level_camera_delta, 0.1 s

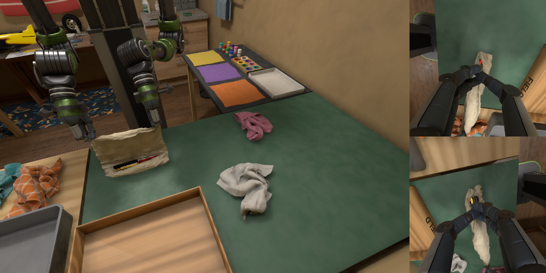R -411 425 446, 0 100 0, -24 0 97, 0, tips 0 -3 144, 12 -1 145, -12 4 148. L -193 429 518, 0 100 0, 42 0 -91, 0, tips 0 5 144, 12 -3 147, -12 2 145. Base. Camera 600, -3 70 72, 100 4 0

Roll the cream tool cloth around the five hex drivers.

R504492492500500500500t500524484i500482489m500476486 L503497491500500500500t500475485i500522487m500518489 B500500500
